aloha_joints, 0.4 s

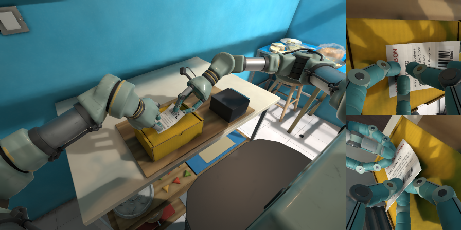R joints 76 48 -81 107 -72 51 -67, 478 -46 117, 1 87 -50, 8 -50 -86, 0, tips 0 -9 147, 6 4 146, -6 3 147. L joints 83 40 -78 122 -126 79 1, 479 45 111, 29 -49 -82, 41 -71 57, 10, tips 0 13 146, 11 -6 147, -11 -6 147. Torso joints 288. Base. Camera 110 213 503, 62 -40 -67, -56 -83 -3
[1.455, 0.700, -1.366, 2.136, -2.204, 1.375, 0.023, 0.07, 0.000, 0.013, 0.146, 0.011, -0.006, 0.147, -0.011, -0.006, 0.147, 1.333, 0.844, -1.409, 1.873, -1.250, 0.884, -1.176, 0.00, 0.000, -0.009, 0.147, 0.006, 0.004, 0.146, -0.006, 0.003, 0.147, 0.288, 0.000, 0.000, 0.000]

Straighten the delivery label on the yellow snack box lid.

[1.440, 0.693, -1.373, 2.134, -2.222, 1.366, 0.032, 0.07, 0.000, 0.013, 0.146, 0.011, -0.007, 0.147, -0.012, -0.006, 0.146, 1.333, 0.843, -1.409, 1.871, -1.250, 0.885, -1.176, 0.00, 0.000, -0.005, 0.145, 0.002, 0.001, 0.144, 0.000, 0.000, 0.143, 0.288, 0.000, 0.000, 0.000]
